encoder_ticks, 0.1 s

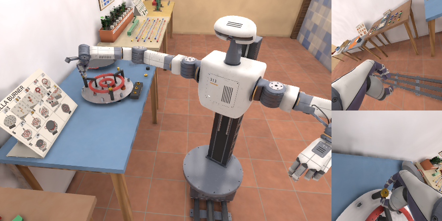R joints 89 86 -78 47 49 -82 64, 330 -885 115, 0 1 -100, -25 -97 -1, 17, tips 12 24 125, 19 69 126, 7 43 71, -10 40 63, -21 39 56. L joints 81 95 -53 116 102 -78 5, 420 410 223, 0 -1 -100, -94 34 0, 25, tips 15 -27 124, 24 -67 126, 7 -67 126, -10 -40 66, -21 -40 60. Torso joints 564. Base. Camera 1008 308 819, -62 -47 -63, -59 80 -1
3060,3029,1165,2581,2606,1113,2779,17,12,24,125,19,69,126,7,43,71,-10,40,63,-21,39,56,2973,3129,1447,3373,3206,1161,2104,25,15,-27,124,24,-67,126,7,-67,126,-10,-40,66,-21,-40,60,564,0,0,2048

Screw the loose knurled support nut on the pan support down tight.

3060,3029,1165,2581,2606,1113,2779,6,-2,33,124,31,61,125,7,43,71,-10,40,62,-21,39,57,2973,3129,1447,3373,3206,1161,2104,25,15,-26,125,24,-67,126,7,-67,126,-10,-40,66,-22,-40,59,564,0,0,2048
